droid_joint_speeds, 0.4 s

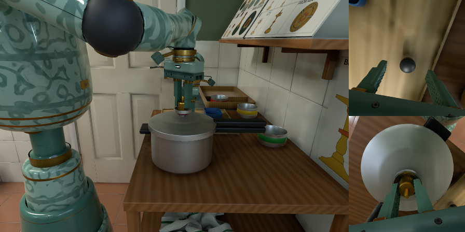R joints 68 14 -78 88 105 -116 -117, 440 -28 1030, 0 -1 -100, -73 68 -1, 25. L joints 80 33 -116 76 -111 66 -151, 486 234 907, 0 0 -100, 0 -100 0, 70. Torso joints 468. Base. Camera 415 -646 1207, 0 94 -33, 100 0 1

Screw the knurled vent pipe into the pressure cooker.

[0.16, 0.03, -0.21, 0.00, 0.05, 0.23, 2.01, 1.00, 0.00, 0.00, 0.00, 0.00, 0.00, 0.00, 0.00, 0.36, 0.000, 0.000, 0.000, 0.000]
